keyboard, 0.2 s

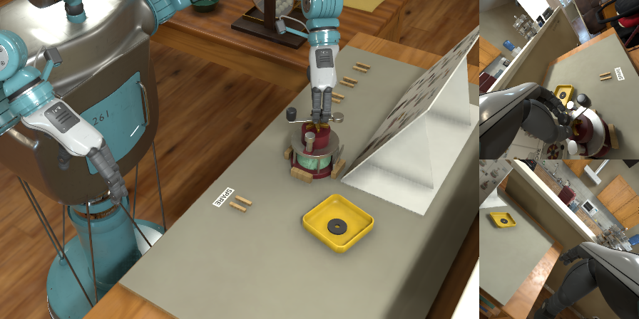R -248 629 641, 0 100 0, 83 0 -55, 96, tips 15 -12 123, 21 106 124, 4 106 125. L 142 780 984, 0 100 0, -7 0 100, 30, tips 15 -25 125, 24 -71 125, 7 -69 126. Base. Camera 944, -2 68 73, 100 3 0

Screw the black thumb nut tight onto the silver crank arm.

L> f1 q18 x1 index -1 2 0
